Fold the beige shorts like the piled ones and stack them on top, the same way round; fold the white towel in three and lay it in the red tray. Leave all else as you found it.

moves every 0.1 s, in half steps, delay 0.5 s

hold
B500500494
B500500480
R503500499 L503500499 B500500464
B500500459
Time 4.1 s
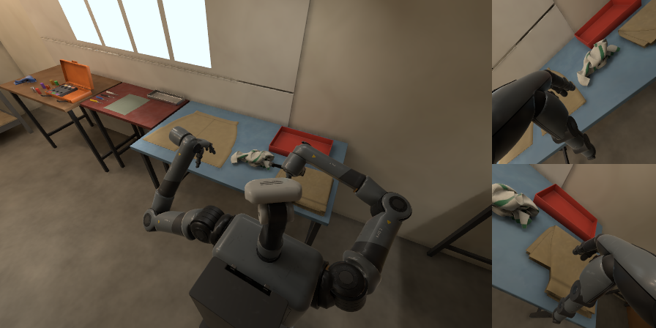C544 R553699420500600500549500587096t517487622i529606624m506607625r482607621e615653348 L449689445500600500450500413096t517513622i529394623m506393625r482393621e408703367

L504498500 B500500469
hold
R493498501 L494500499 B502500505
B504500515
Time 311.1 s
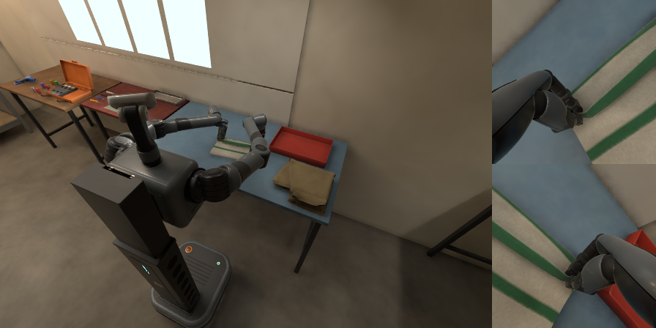C544 R517734525493595469522531592000t516537625i524551625m506553625r487547621e512669427 L457734543488595471463468413000t516465624i524449625m506449624r487453621e380673481

hold
L500502500
hold
Ri498481492m500490495 Lt505467485r500499500
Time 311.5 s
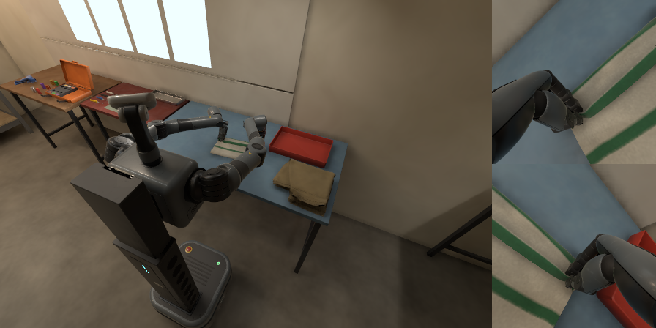C544 R517736527493595470521531593000t516537625i524551625m506553625r487547621e508669430 L458736545488595472462469413000t516465624i524449625m506449624r487453621e383673481

R500498500505500498500t503520492i499493497m500499498r499509501 L500498500505498498500t503480492i499507497m500498500r499491501
R500496500512500498500t501493499i501514501m500514500r498524502 L500496500511498496500t501505499i501484502m500486501r498477502
R500496500514500497500t501477500i503531501m500526501r497532501 L498494499513500495500t501524500i503473501m500473502r497468501
R500496500514500497500t502471500i503527500m500523500r498524499 L498494499511500494500t501529500i503470499m500470500r498476499e472500503
R498498499512500497500t501476499i502516498m500513499r499512498 L499496502511500494500t500523499m500479499
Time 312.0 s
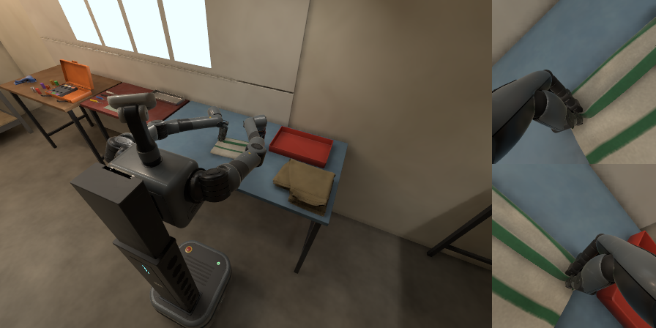C544 R517736527493595470521531593000t516537625i524551625m506553625r487547621e508669430 L458736545488595472462469413000t516465624i524449625m506449624r487453621e383673481

R500496500512500497500t500489499i501508498m500509499r499507498e526500476 L500496500513500495500t500509499m500491499r499493499
R501496498514500497500t500497499 L500496500513500495500
R500496500512500498500 L500496500511500496500
R500498500507500499500 L500496500506500496500
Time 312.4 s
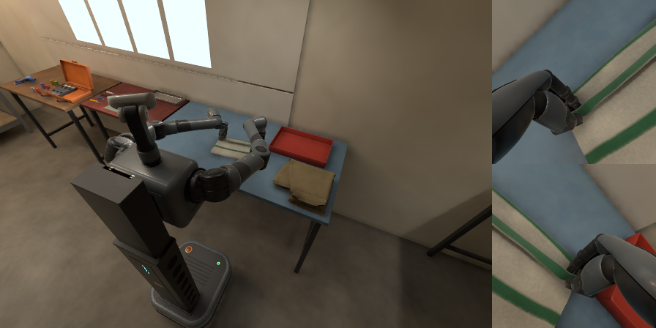C544 R518736527495597477522524595016t516532624i525563626m506565625r486568623e513671426 L458736545490597478462476410016t516469624i525437627m506436625r486433623e379674481

hold
hold
hold
hold
